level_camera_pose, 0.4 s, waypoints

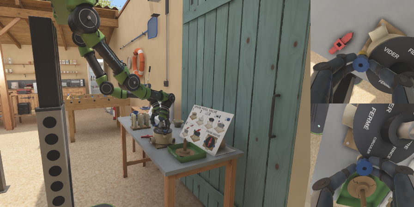R 61 399 1185, 6 100 6, 61 -9 79, 21, tips 0 -17 144, 12 20 145, -12 21 146. L 3 398 1336, -7 100 6, 75 9 -65, 21, tips 0 19 144, 12 -19 146, -12 -19 147. Base. Camera 1329, 0 17 99, 100 1 0
R515600546506600506561491579021t500500500i500500500m500500500 L501600584493600506575509435021t500500500i500500500m500500500 B500500500

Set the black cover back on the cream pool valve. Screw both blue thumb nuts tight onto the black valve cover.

R515600547509600499600491499006t500517493i500485494m500484494 L500599584500600509493509401006t500481492i500517494m500517494
